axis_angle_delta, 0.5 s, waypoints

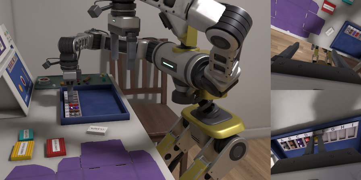R 454 -155 33, 0 0 -100, -17 -98 0, 13. L 378 205 263, 0 0 -100, 0 -100 0, 110. Base. Camera 674 960 456, -39 -86 -33, -92 40 2

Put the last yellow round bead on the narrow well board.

right position: 0.0 0.1 -0.6; rotation: -0.63 0.13 0.76 0.3; gripper: 2.8
left position: 0.0 0.0 0.0
base: 0.0 0.0 0.0
